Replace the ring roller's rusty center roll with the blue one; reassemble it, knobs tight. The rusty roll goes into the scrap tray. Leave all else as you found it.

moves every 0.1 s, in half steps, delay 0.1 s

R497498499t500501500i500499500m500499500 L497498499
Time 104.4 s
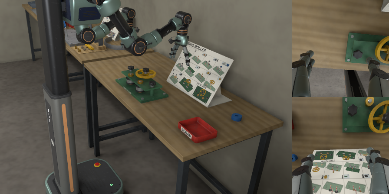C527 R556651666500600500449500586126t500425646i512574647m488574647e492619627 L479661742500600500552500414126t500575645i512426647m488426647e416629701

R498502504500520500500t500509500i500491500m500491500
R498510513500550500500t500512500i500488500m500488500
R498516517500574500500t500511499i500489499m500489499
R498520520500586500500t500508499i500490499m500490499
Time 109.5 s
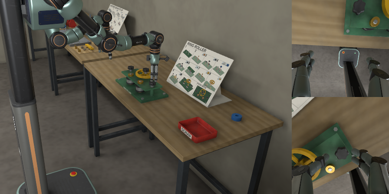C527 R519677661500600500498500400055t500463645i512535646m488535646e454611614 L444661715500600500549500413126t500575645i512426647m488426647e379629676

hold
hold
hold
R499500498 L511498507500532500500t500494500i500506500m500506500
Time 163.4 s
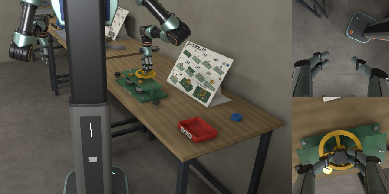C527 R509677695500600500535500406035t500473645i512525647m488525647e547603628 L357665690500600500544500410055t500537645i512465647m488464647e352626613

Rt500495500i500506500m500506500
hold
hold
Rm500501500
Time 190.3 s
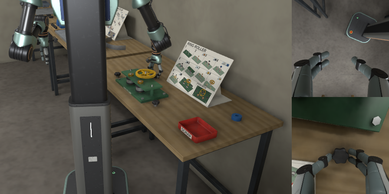C527 R526703733500600500434500575041t500470645i512528647m488528647e527623657 L357665690500600500544500410055t500537645i512465647m488464647e352626613

Rt500475500i500526500m500526500
Rt500473500i500526500m500523500
Rt500475500i500522500m500525499
Rt500486500
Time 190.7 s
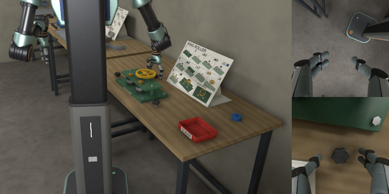C527 R526703733500600500434500575099t500441646i512557647m488557647e527623657 L357665690500600500544500410055t500537645i512465647m488464647e352626613

Ri500509499
Rt500496499
Rt500498500
Rt500499500
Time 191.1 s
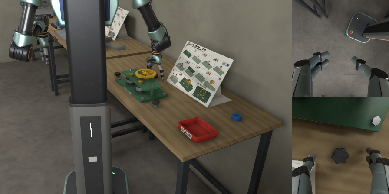C527 R526703733500600500434500575126t500426646i512573647m488574646e527623657 L357665690500600500544500410055t500537645i512465647m488464647e352626613

hold
hold
R499486498
R499466498
R501448497
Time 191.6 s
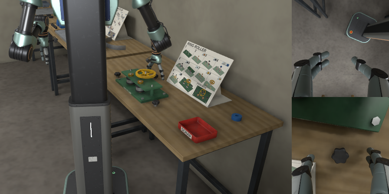C527 R525701733500600500434500575126t500425646i512573646m488574646e529622656 L357665690500600500544500410055t500537645i512465647m488464647e352626613

R501438497
R498434492
R495430487500502500500
R490434474500504500500
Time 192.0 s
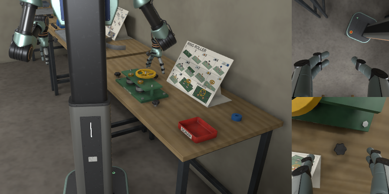C527 R525687733500600500434500575126t500425646i512574646m488574646e537617654 L357665690500600500544500410055t500537645i512465647m488464647e352626613

R482448460501508502500
R477460448498508501500
R473470441498508501500
R471478436500510500500
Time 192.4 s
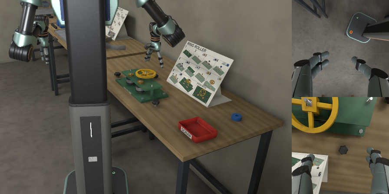C527 R522678725500600500438500578126t500425646i512574646m488574646e544611649 L357665690500600500544500410055t500537645i512465647m488464647e352626613

R470482434500510500500
R471484436498510501500
R472484438498510501500
R472486438501510502500
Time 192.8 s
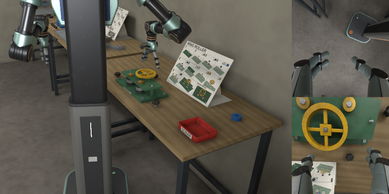C527 R516674711500600500444500583126t500425646i512574646m488574646e550603641 L357665690500600500544500410055t500537645i512465647m488464647e352626613

R471486436501510502500
R475498445498508501500
R483520462498506501500
R490536478500504500500
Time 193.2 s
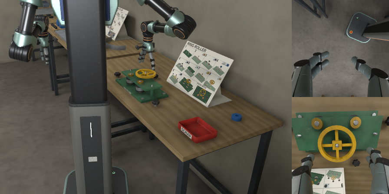C527 R510672698500600500450499587126t500425646i512574646m488574646e554597634 L357665690500600500544500410055t500537645i512465647m488464647e352626613

R495540491
R498538497
R500534500
R500524500
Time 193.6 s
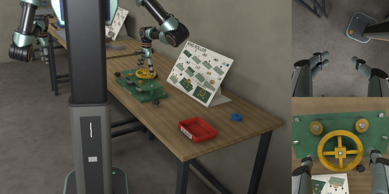C527 R508680695500600500452499588126t500425646i512574646m488574646e544605626 L357665690500600500544500410055t500537645i512465647m488464647e352626613

R500512500
hold
hold
hold
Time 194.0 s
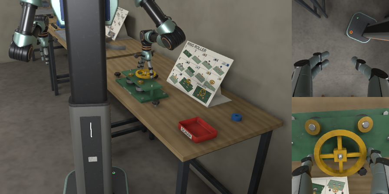C527 R508684695500600500452499588126t500425646i512574646m488574646e540608624 L357665690500600500544500410055t500537645i512465647m488464647e352626613

hold
Rt500505500i500494500m500494500
hold
Rt500504500i500495500m500495500
Rt500501500i500499500m500499500
Rt500510504i500492503m500491503
Rt500522505i500483504m500483504
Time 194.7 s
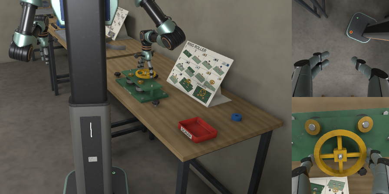C527 R509684695500600500452499588124t500428645i512569646m488569646e540608624 L357665690500600500544500410055t500537645i512465647m488464647e352626613

Rt500530505i500477504m500477504
hold
R499490498t500529504m500477504
R497474499i500477504
R499462498
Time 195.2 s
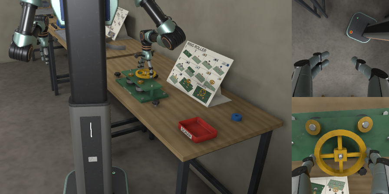C527 R509683695500600500452499588120t500430646i512567647m488567647e541607625 L357665690500600500544500410055t500537645i512465647m488464647e352626613

R500458500
R501456506
R506456515
R516472537
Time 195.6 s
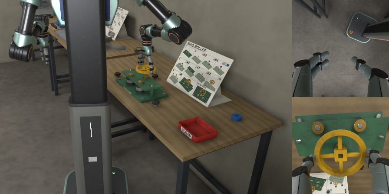C527 R509675696500600501452499588120t500431646i512568647m488567647e550600629 L357665690500600500544500410055t500537645i512465647m488464647e352626613

R530502566
R539524581
R540530586
R540530586
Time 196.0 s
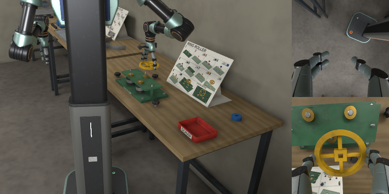C527 R515674709499600500452500588120t500431646i512568647m488567647e551602639 L357665690500600500544500410055t500537645i512465647m488464647e352626613

R541530587
R541530585
R541530585
R542530586
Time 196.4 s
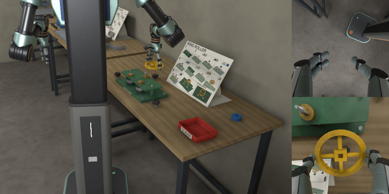C527 R524682728499600500452500588120t500431646i512568647m488567647e541613651 L357665690500600500544500410055t500537645i512465647m488464647e352626613

R542530586
R542532586
R542530586
R537532578
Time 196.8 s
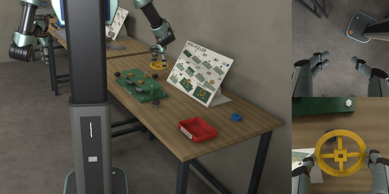C527 R534689748499600500452500588120t500431646i512568647m488567647e532618669 L357665690500600500544500410055t500537645i512465647m488464647e352626613

R532538565
R522540543
R511536519
R504532502
